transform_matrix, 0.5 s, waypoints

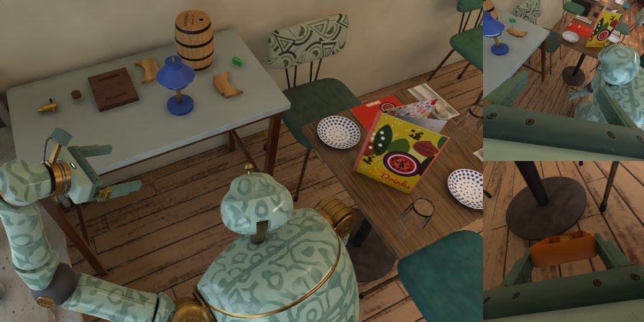R 256 -353 191, -19 -80 -58, -97 24 -2, 90. L 472 211 1185, 8 -85 -52, -100 -8 -1, 110. Base. Camera -53 284 1850, 47 -36 -81, -58 -81 2
right matrix: -0.153 -0.970 -0.189 0.256 -0.555 0.243 -0.796 -0.353 0.818 -0.017 -0.575 0.191; gripper: 0.090
left matrix: 0.036 -0.996 0.077 0.472 -0.519 -0.085 -0.851 0.211 0.854 -0.009 -0.520 1.185; gripper: 0.110
base: 0.000 0.000 0.000

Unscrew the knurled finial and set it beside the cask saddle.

right matrix: 0.043 -0.937 0.348 0.398 -0.454 -0.328 -0.828 -0.329 0.890 -0.122 -0.440 0.235; gripper: 0.080
left matrix: 0.036 -0.996 0.077 0.472 -0.519 -0.085 -0.851 0.212 0.854 -0.009 -0.520 1.185
